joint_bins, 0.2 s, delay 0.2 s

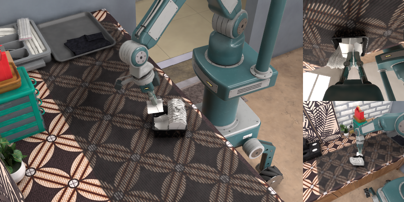R joints -23 30 96 14 67 38, 451 234 111, -28 13 -95, -38 -92 -2, 2. Base. Camera 816 1067 955, -29 -67 -68, -92 40 0

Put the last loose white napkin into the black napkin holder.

128 128 128 128 128 128 0 128 128 128
